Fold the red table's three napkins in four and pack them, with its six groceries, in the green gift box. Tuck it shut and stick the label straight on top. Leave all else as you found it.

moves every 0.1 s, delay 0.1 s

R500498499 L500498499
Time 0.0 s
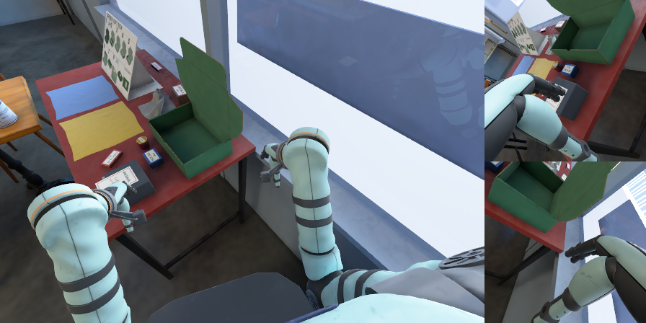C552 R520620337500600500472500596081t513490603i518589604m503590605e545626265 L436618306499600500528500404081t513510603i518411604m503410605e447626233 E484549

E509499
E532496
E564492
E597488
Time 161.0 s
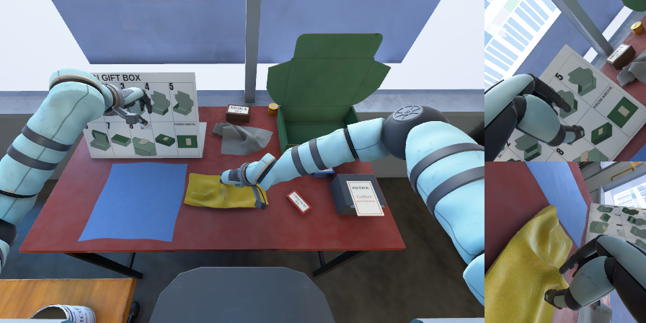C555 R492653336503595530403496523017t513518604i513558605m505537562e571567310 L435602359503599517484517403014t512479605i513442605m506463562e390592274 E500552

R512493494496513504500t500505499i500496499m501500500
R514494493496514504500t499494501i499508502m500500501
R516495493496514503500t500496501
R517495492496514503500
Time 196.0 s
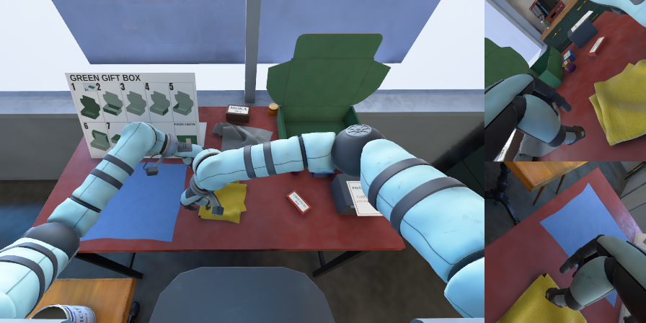C555 R470648313521598504402521501016t513520604i512559605m505536562e553576308 L467641346521598503405521476015t513480605i513441605m505464562e408607275 E500552

R515495497502500504500 L483480508498485503500
R516496497503500504500 L482480508498485503500e490493499
R517497497503499503500 L482481507499485504500e490494499
R517496497503499503500 L481481506499486504500e489492500
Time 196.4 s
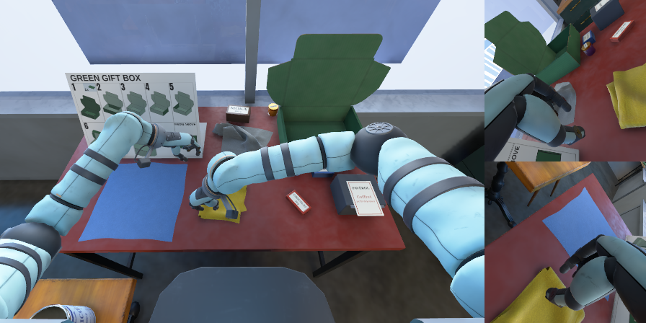C555 R475647312516598508401516500016t513520604i512559605m505536562e562576308 L460634349516599504411516457015t513480605i513441605m505464562e402604274 E500552

R517496498503499504500 L482481507499486504500
R517497498502500504500 L483481507499485504500
R517498498502500504500 L485480506499485504500
R517497498503499503500 L486479505500485502500
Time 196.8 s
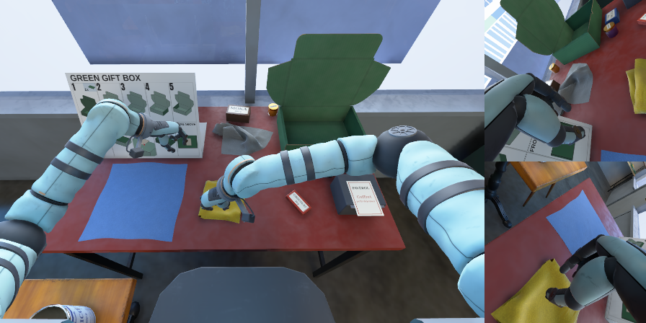C555 R483646312509599513400510500016t513520604i512559605m505536562e571577307 L450625353508600505424509435015t513480605i513441605m505464562e397600274 E500552

R517497499504499502500 L486478504501485500500
R517497499504500502500 L487478504502485499500
R517497498503500502500 L488478504503485498500
R518497498503500502500 L488478503503484498500
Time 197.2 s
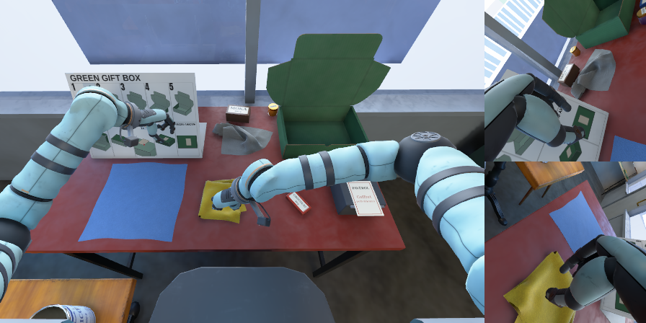C555 R489645312506598517400506499016t513520604i512559605m505536562e581578304 L445617356505600507439509421015t513480605i513441605m505464562e393596274 E500552

R519498499504500502500 L488479503503484499500
R520498499504500502500 L489479503503485499500
R520498499503500502500 L490479503503486499500e500498502
R516498499502500501500 L492482502502488499500
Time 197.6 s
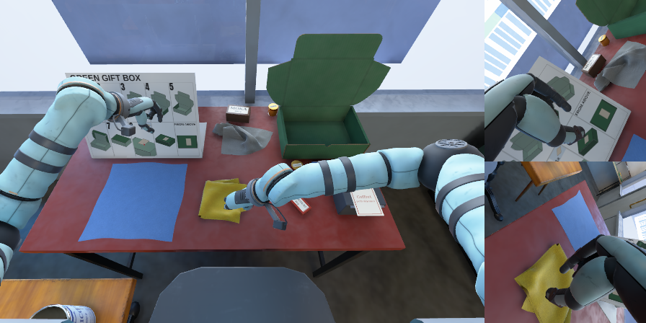C555 R498644312502597523400502500016t513520604i512559605m505536562e590578300 L438607358505599514462515408015t513480605i513441605m505464562e391594273 E500552

R512499498502500501500 L494487501501491499500
R506499499 L497493500
hold
L500499499
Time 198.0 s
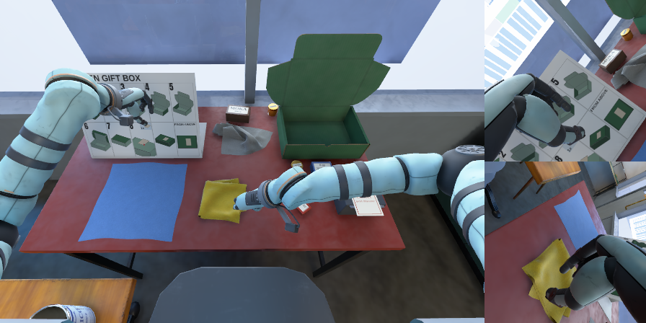C554 R503644312500597526400500500016t513520604i512559605m505536562e595578297 L435602359505599516475517405015t513480605i513441605m505464562e390593274 E500552

hold
hold
hold
R505498499500503501500 L510504497500499500500t500499500i500501500
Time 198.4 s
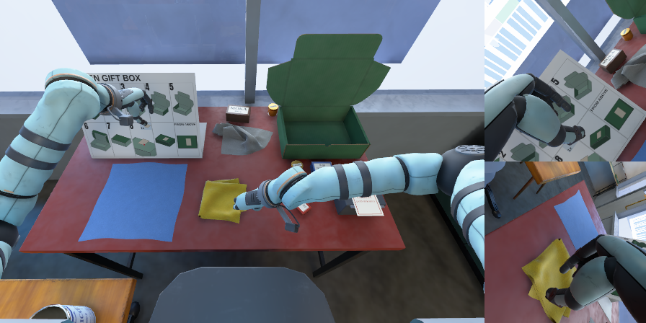C554 R503644312500597526400500500016t513520604i512559605m505536562e595578297 L435602359505599516475517405015t513480605i513441605m505464562e390593274 E500552

R510498499499506501500 L520511495
R514497500498509502500 L529518494499499501500
R517497501498512503500 L536524492498498501500
R519497501498514503500 L539525491498498501500
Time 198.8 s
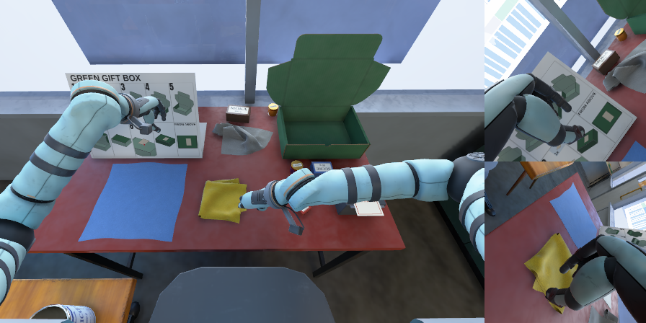C554 R508644312501597524401498511016t513520604i512559605m505536562e599579294 L445609358504599515477515404014t513479605i513442605m505464562e394597275 E500552

R518497501497514503500 L538525491498498501500
R517497501497514503500 L536525491497498500500
R516497502498513503500 L534524492497498500500
R515497502498513503500 L532523492498498501500
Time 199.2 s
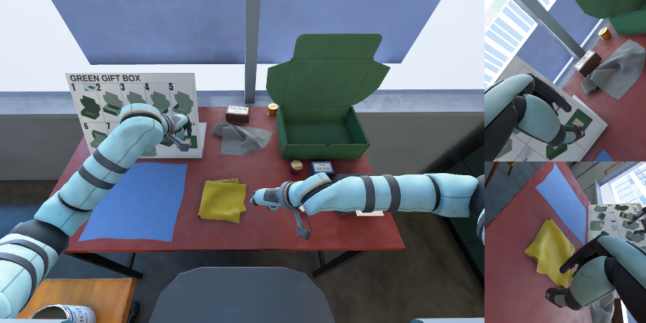C554 R515643313501598519405494532016t513520604i512559605m505536562e606582287 L461621354503599511480511403014t513479605i513442605m505464562e405605276 E500552

R514497502498514502500 L531522492
R513497502498514502500 L529522492498499500500
R512498503497513503500 L527522491498498500500
R512498503497514503500 L525521491498498500500
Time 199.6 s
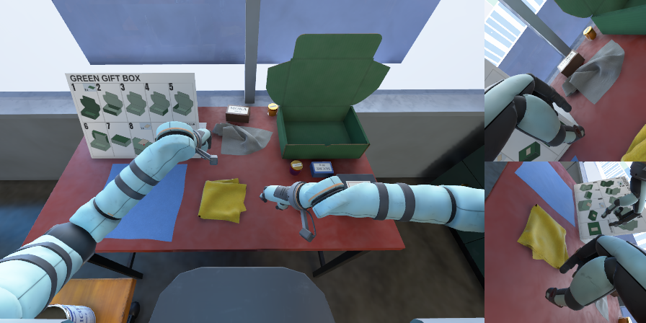C554 R521642314500599515414492551016t513520604i512559605m505536562e611584281 L474632351501600508482508402014t513479605i513442605m505464562e415610276 E500552

R511497504498514502500 L525520492498499500500
R510497505499515501500 L525520491498499500500
R510497505499515501500 L524520491498499500500
R510497506498515501500 L523519490
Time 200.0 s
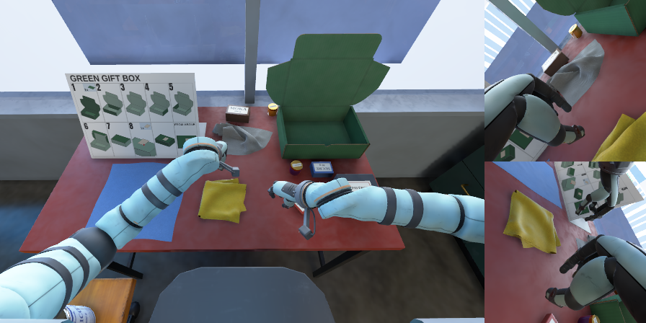C554 R526642316500599512428492569016t513520604i512559605m505536562e613586276 L485641347501600505484505401014t513479605i513442605m505464562e424614275 E500552

R510497507498515501500 L522519490499499500500
R509498507498515501500e499503498 L520518491498499500500
R507498508499514501500 L519517492498499500500e510498505
R506498507499514501500 L516516493e505495509
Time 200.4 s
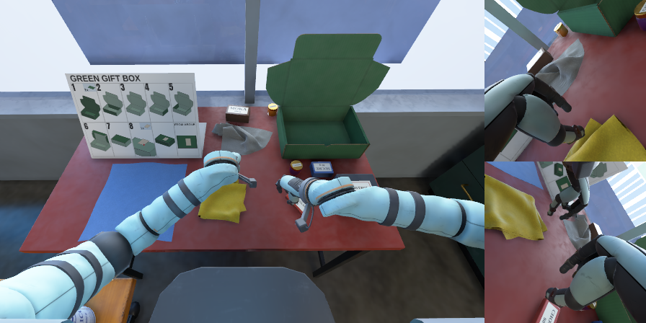C554 R531641320500600508445493584016t513520604i512559605m505536562e613588274 L495650344500600503485503401014t513479605i513442605m505464562e432616274 E500552

R505498505498515501500 L510515495499499500500e505497506
R503498504498514501500 L506514497498500500500
R501498503498512501500 L503512497
R500498502498510500500 L502511498
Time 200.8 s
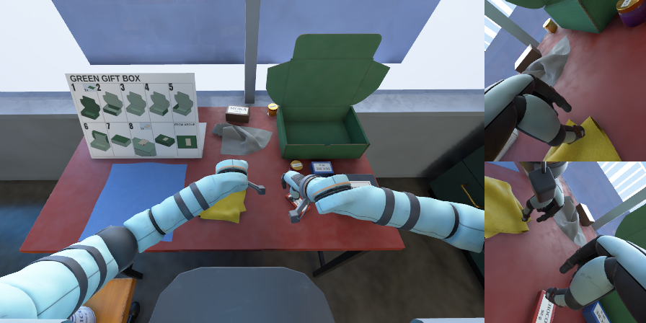C554 R533641322500600506462495593016t513520604i512559605m505536562e611592273 L499657342499600501486501401014t513479605i513442605m505464562e434615276 E500552

R500498502498508500500 L501510498
R500499501498507500500 L500509499500499500500
R500499501498507500500 L500508499
R500499500498506500500 L500506499
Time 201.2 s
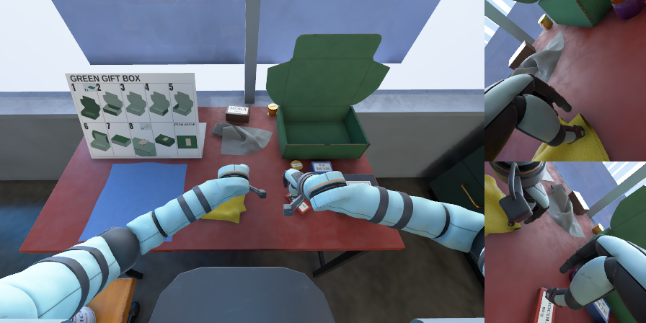C554 R533641323500600502475498597016t513520604i512559605m505536562e609594273 L500662342499600500487500401014t513479605i513442605m505464562e436615276 E500552

R500498500499504500500 L499503499
R499498500500502500500 L499501499
hold
hold
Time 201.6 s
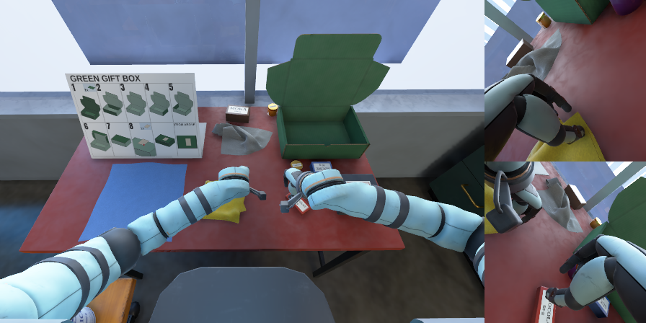C554 R533641324500600500482500598016t513520604i512559605m505536562e608595273 L500664342499600500487500401014t513479605i513442605m505464562e436616275 E500552

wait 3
R498499499 L498499499
hold
hold
R499498499
hold
Lt499497500i499502500
Lt500494500i500504500
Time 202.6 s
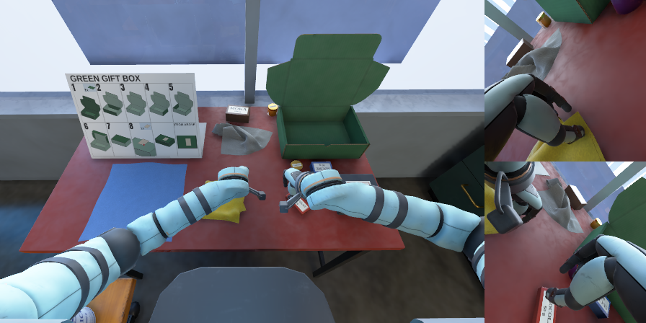C554 R533641324500600500482500598016t513520604i512559605m505536562e607596274 L500665342499600500487500401013t513479605i513442605m505464562e436616275 E500552

hold
Lt500494500i500505500
Lt500494500i500505500
Lt500494500i500505500
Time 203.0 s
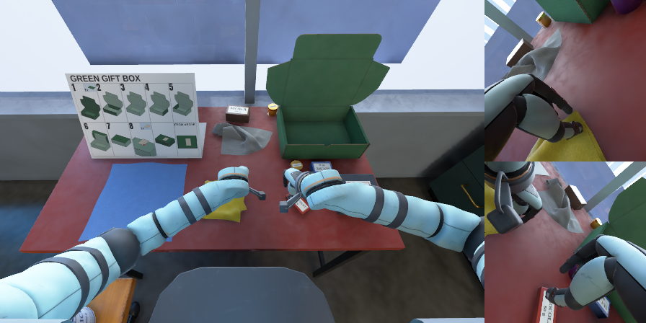C554 R533641324500600500482500598016t513520604i512559605m505536562e607596274 L500664342499600500487500401006t513474605i513445605m505464562e436616275 E500552

Lt500494500i500505500
Lt500494499i500505500
Lt500493499i501506500
Lt500493500i501506500
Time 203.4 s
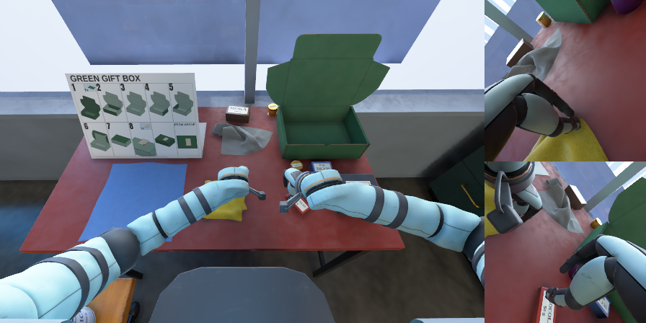C554 R533641324500600500482500598016t513520604i512559605m505536562e607596274 L500664342499600500487500401000t513467605i513451606m505464562e436616275 E500552

Li501507499
L499499499t500493499i501508498
Lt500492498i501509498
Lt501488496i502513496m501500499
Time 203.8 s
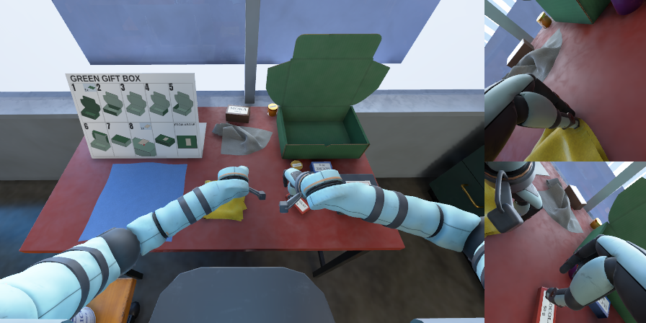C554 R533641324500600500482500598016t513520604i512559605m505536562e607596274 L500664342500600501487500401000t512466606i513452607m505464562e436616275 E500552

Lt502486496i503516495m501500497
hold
Li502514495m500500497
Lm500500497
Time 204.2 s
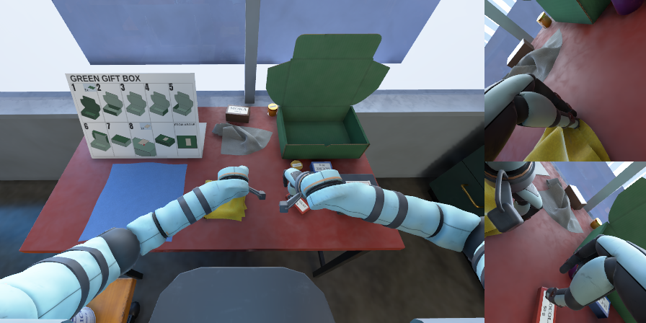C554 R533641324500600500482500598016t513520604i512559605m505536562e607596274 L500664342500600501487500401000t512466606i516455606m506463560e436616275 E500552

hold
Lm500500497
hold
L499496499m500500497
L498491499
L496484500m500500498
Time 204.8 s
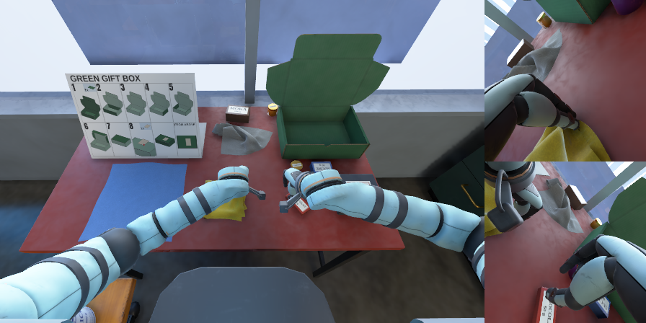C554 R533641324500600500482500598016t513520604i512559605m505536562e607596274 L500664342499600500487500401000t511467606i514456606m505463556e436616275 E500552

L494478500m500500498
L493477500m500500498e492498503
L491478500
L488479501m500499498
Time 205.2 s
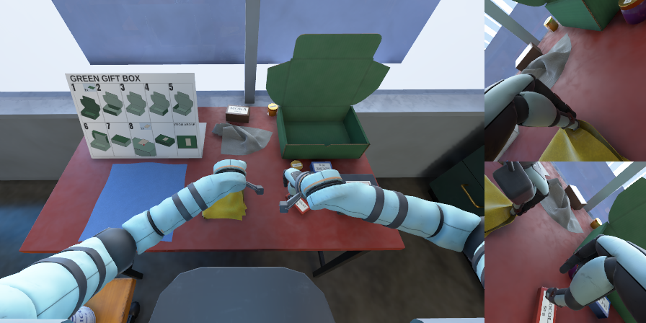C554 R533641324500600500482500598016t513520604i512559605m505536562e607596273 L498656342500600500487500401000t511467606i514456606m505463554e433615276 E500552

L486479501500499500500
L484480500
L481480500500498500500
L479480500
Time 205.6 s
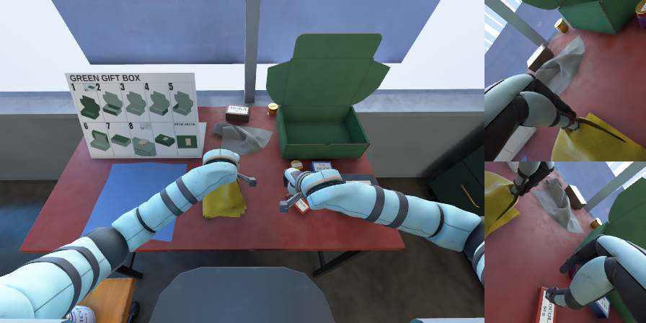C554 R533641324500600500482500598016t513520604i512559605m505536562e607596273 L492647342500600500488500401000t511467606i514456606m505462552e429615275 E500552

L478482500
L478484500500499501500
L477486500e485496500
L477488501500498500500e483495499
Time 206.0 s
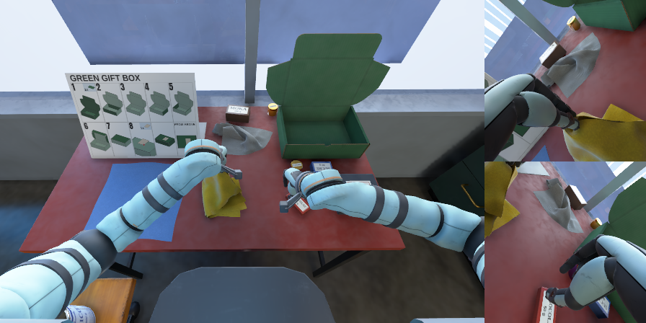C554 R533641324500600500482500598016t513520604i512559605m505536562e607596273 L483639343500600500490500401000t511467606i514456606m505462552e424614274 E500552

L477491501
L478494501500499500500
L478497500500498500500
L478499500
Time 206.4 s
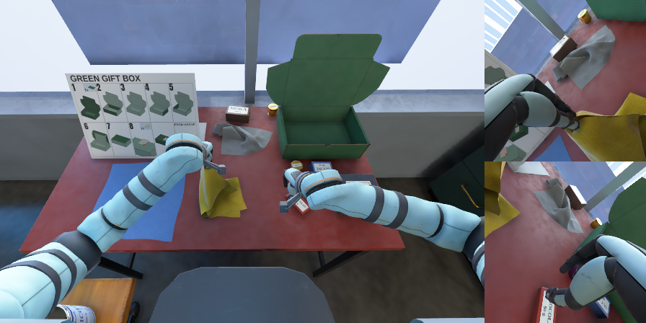C554 R533641324500600500482500598016t513520604i512559605m505536562e607596273 L474636343500600500491500400000t511467606i514456606m505462552e417613273 E500552

L478500501500498501500
L477500502500497500500
L476500501
L477501501500498500500
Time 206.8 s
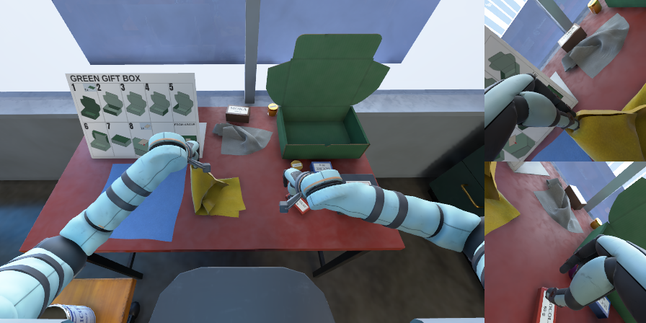C554 R533641324500600500482500598016t513520604i512559605m505536562e607596273 L463636344500600500495500400000t511467606i514456606m505462552e411612270 E500552

L476503501
L475505501500498501500
L476506501501497500500
L479506501
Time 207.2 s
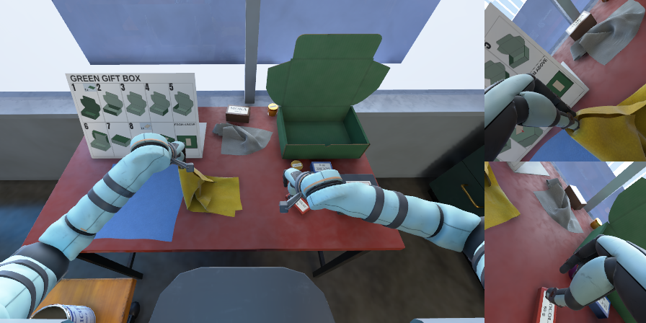C554 R533641324500600500482500598016t513520604i512559605m505536562e607596273 L452638345499600500498500400000t511467606i514456606m505462552e404611267 E500552

L483505501500498500500
L490503500
hold
hold
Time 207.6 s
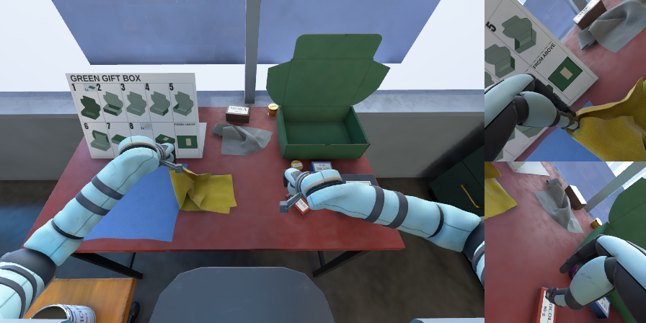C554 R533641324500600500482500598016t513520604i512559605m505536562e608596274 L445641346500600500501500400000t511467606i514456606m505462552e401610264 E500552

L500498499
hold
hold
R492499504500501500500i500498500
R483501509t500502500i501496499
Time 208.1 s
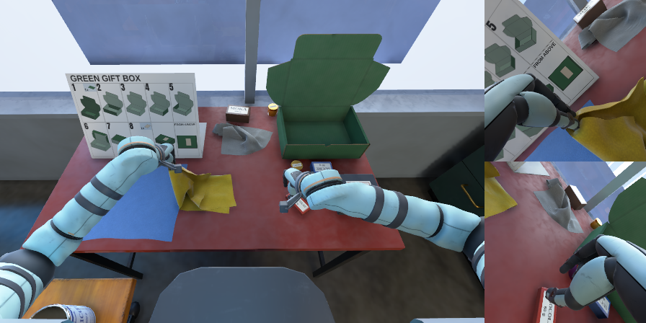C554 R533641324500600500482500598016t513520604i512559605m505536562e607596274 L445641346500600500501500400000t511467606i514456606m505462552e401610264 E500552

R474502514t501510498i502489497m500500499
R468503518500501500500t500501500i500498500m500500501
R467504519t500508498i500492498m500500499e466507521
R468505518500501500500t499497501i499505501m500500501e467504520
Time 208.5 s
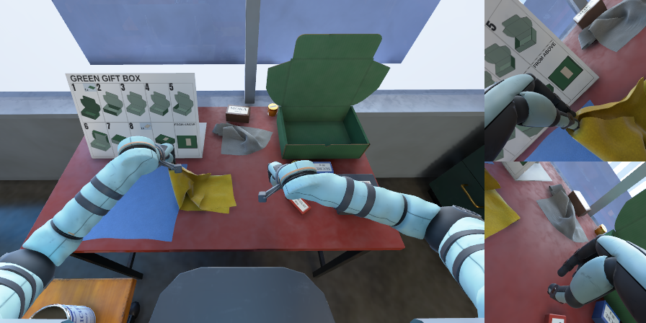C554 R521643331500600500484500599008t513525603i514553604m505536562e597600280 L445641346500600500501500400000t511467606i514456606m505462552e401610264 E500552

R470505517501501500500e468504516
R471505517501501500500e468503514
R473506516e470501512 Le498497502
R475507514500501500500i500501501e472500510
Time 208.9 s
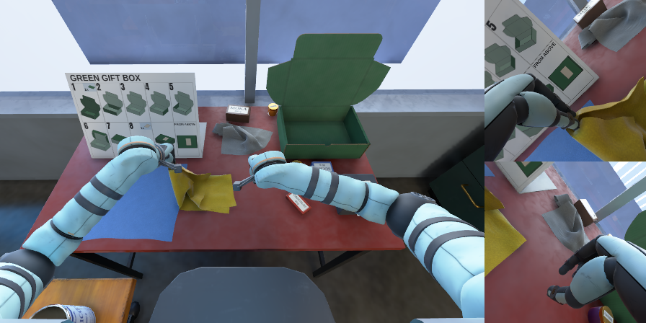C555 R509645338500600500485500599011t513523604i513556605m505536563e582601288 L445641346500600500501500400000t511467606i514456606m505462552e401610264 E500552

R477508514e473499509
R477508514e474498508
R477509513e473497507
R478511513e473496507
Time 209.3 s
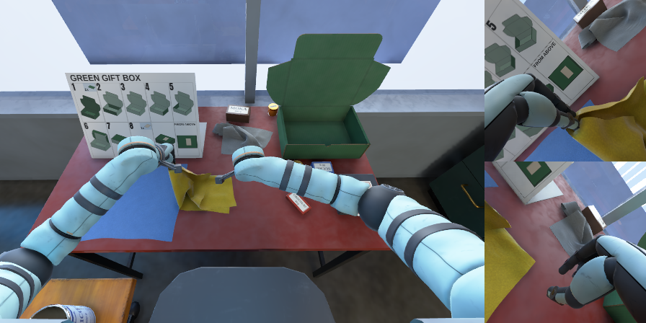C555 R498650345501600499486501599012t512522604i513557606m505536563e570601292 L445641346500600500501500400000t511467606i514456606m505462552e400609264 E500552

R480512512
R483512511
R487511508
R492511504
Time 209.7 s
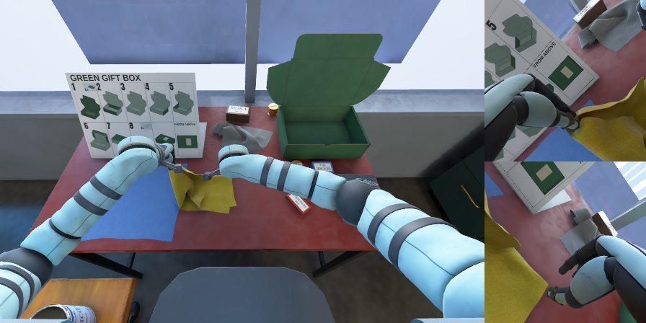C555 R488656351501600499486501599012t512522604i513557606m505536563e558599294 L445641346500600500501500400000t511467606i514456606m505462552e400609264 E500552

R498510501
R501509500
R501509499
R501508499
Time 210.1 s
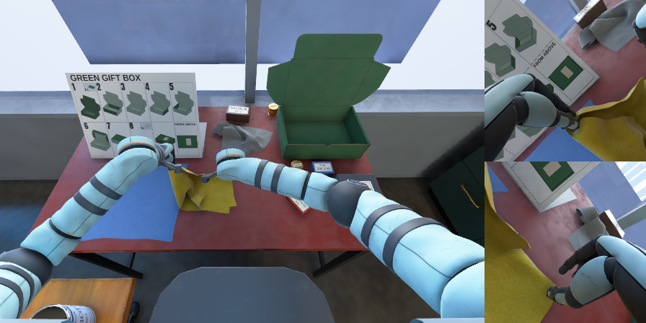C555 R487661352501600499486501599012t512522604i513557606m505536563e554600294 L445641346500600500501500400000t511467606i514456606m505462552e400609264 E500552

R501506499
R501504499
hold
hold
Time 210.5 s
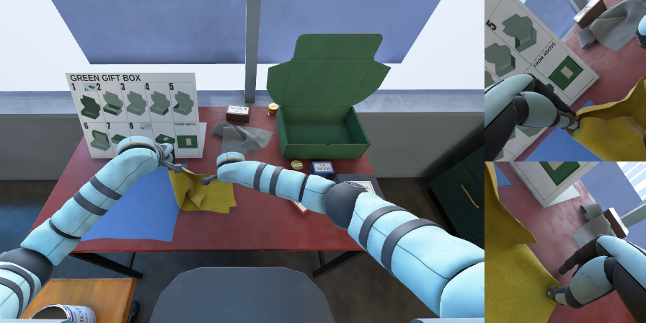C555 R486664352501600500486501599012t512522604i513557606m505536563e553600293 L445641346500600500501500400000t511467606i514456606m505462552e400609264 E500552

hold
hold
hold
R502499499
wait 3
Rt500504501i500494500
hold
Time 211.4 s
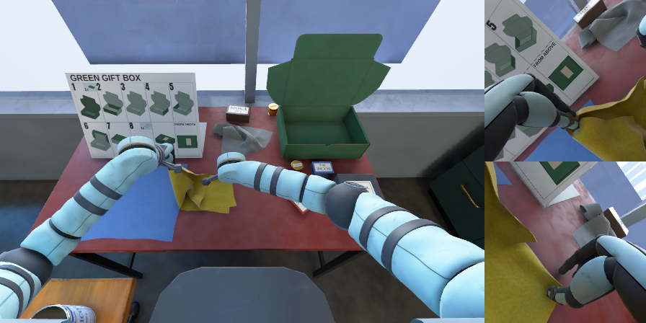C554 R487664352501600499486501599012t513522604i513557606m505536563e553600293 L445641346500600500501500400000t511467606i514456606m505462552e400609264 E500552

Rt500505500i500494500
R502499499t500507500i500493500
Rt500507500i501494500
Rt500506500i501493500
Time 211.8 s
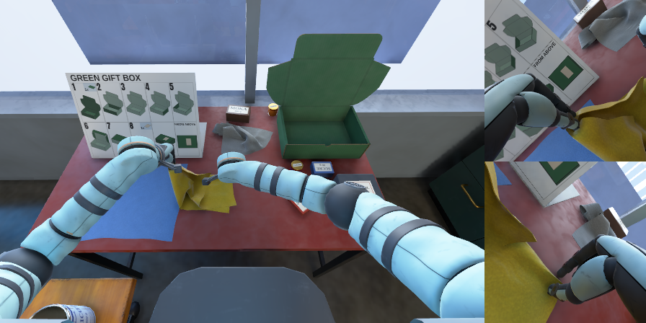C554 R487664352501600499486501599006t513526605i513551606m505536563e553600293 L445641346500600500501500400000t511467606i514456606m505462552e400609264 E500552

Rt500507499i501493499
Rt500507499i501493498
Rt500507500i501493498
Rt500505499i500496499
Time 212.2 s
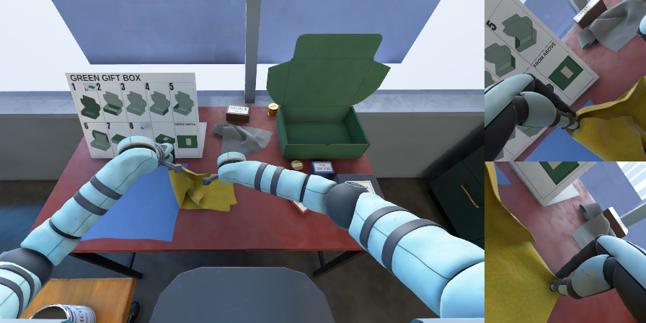C554 R487664352501600499486501599000t513532605i514545606m505536563e553600293 L445641346500600500501500400000t511467606i514456606m505462552e400609264 E500552

Rt501507497i502491497m500500499
Rt501512495i502486495m500500497
hold
Rt501512496m500500497
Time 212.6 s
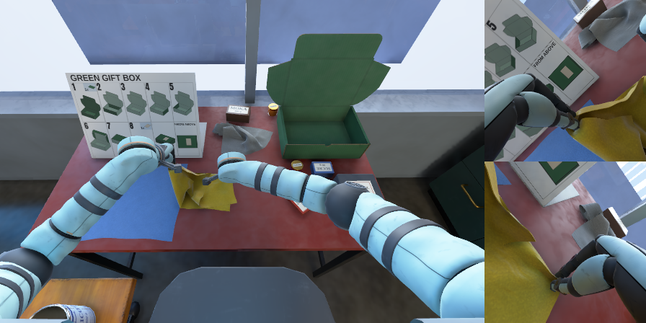C554 R487664352501600500486501599000t512532605i514544606m505536562e553600293 L445641346500600500501500400000t511467606i514456606m505462552e400609264 E500552

Rm500500497
hold
Rm500500497
R501497499 L501497499
R502492499m500500497 L501495499
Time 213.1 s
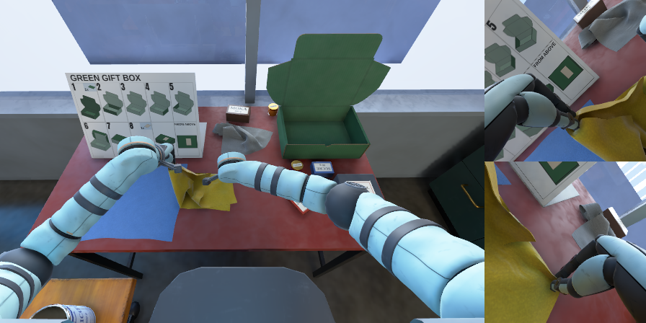C554 R487664352501600500486501599000t512532605i514544606m505536557e553600293 L445641346500600500501500400000t511467606i514456606m505462552e400609264 E500552

R504485498 L502492499
R505480497m500500498 L502488498
R507477497m500501498e512495504 L502487496
R508477497501501500500e512495504 L503488496
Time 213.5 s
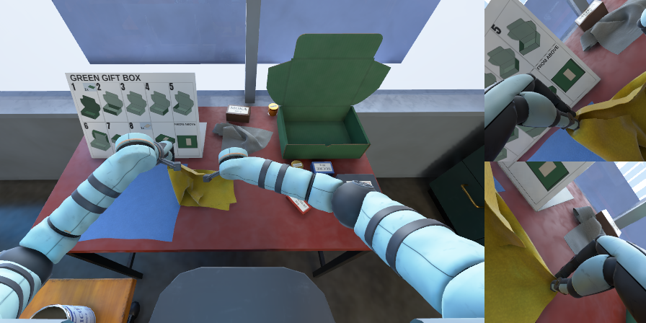C555 R489658352500600500486501599000t512532605i514544606m506537554e556600293 L445637345500600500501500400000t511467606i514456606m505462552e400609264 E500552

R509479496e512497503 L503488496
R509480494500501500500 L503488496
R511480493499502500500 L503488495
R512480492 L504488494
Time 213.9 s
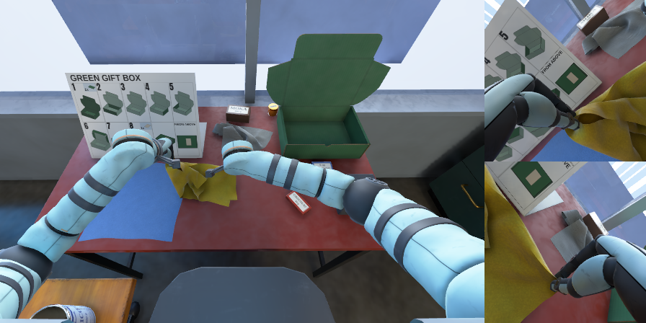C555 R492650350500600500487500599000t512532605i514544606m506537553e562599294 L446633344500600501501501400000t511467606i514456606m505462552e400608265 E500552

R513480491500501500500 L505488494
R514481490500502500500 L505488493
R514482489500502500500 L505489492
R514482488 L505490492
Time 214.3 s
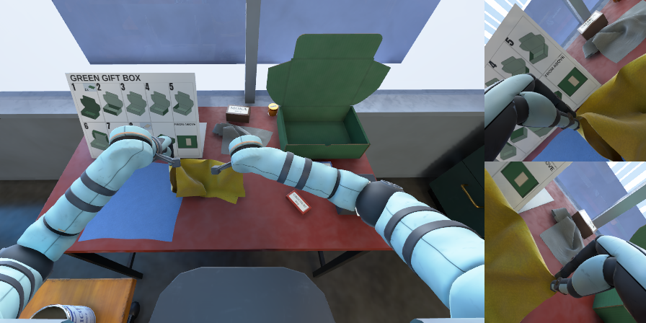C555 R498641346500600500490500600000t512532605i514544606m506537553e568600293 L448628341500600501501501400000t511467606i514456606m505462552e400608266 E500552

R515483488500502500500 L506491492
R516484488e514499497 L506491492
R516484488500501499500 L506492491
R516485487500502499500 L506494491
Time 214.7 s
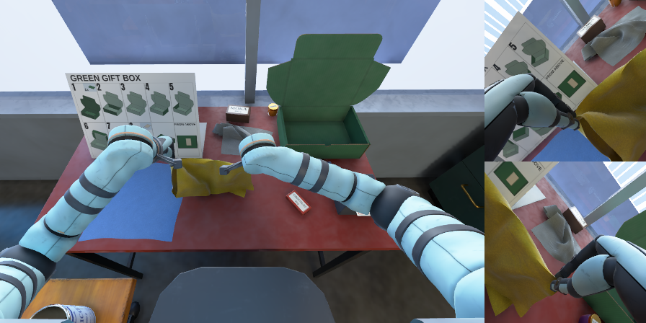C554 R504634341500600500492500600000t512532605i514544606m506537553e575600291 L450625338500600501501501400000t511467606i514456606m505462552e401609266 E500552

R515486486 L506495491
R515487487500502500500 L506496490
R515489487 L507498489
R515489486499502500500 L508498489
